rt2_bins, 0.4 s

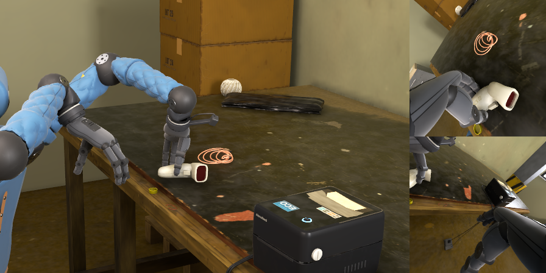R 477 55 116, 0 0 -100, 100 0 0, 96, tips 17 -13 122, 29 106 124, 6 107 125, -18 107 121. L 563 346 39, -7 -21 -97, 35 -92 18, 36, tips 17 -20 123, 26 -73 125, 6 -72 125, -14 -67 121. Camera 1136 -1309 670, -27 92 -29, 96 29 2

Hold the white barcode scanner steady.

0 128 128 128 128 128 128 0 128 128 128 128 128 128 128 128 128 128 128 128 133 130 128 129 126 49 198 128 128 128 128 128 128 128 128 128 128 128 128
